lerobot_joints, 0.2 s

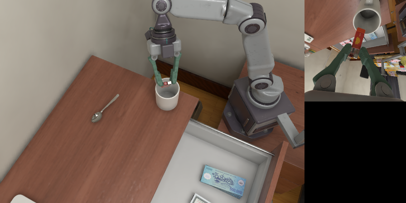R joints 22 16 68 32 100 77, 393 -35 1044, 11 51 -85, -99 10 -7, 22. Camera 556 379 1768, -12 -44 -89, -95 32 -3
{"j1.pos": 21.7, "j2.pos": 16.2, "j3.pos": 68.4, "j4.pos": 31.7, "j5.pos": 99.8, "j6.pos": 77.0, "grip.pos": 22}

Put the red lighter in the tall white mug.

{"j1.pos": 23.0, "j2.pos": 16.5, "j3.pos": 68.4, "j4.pos": 32.8, "j5.pos": 102.1, "j6.pos": 79.4, "grip.pos": 0}
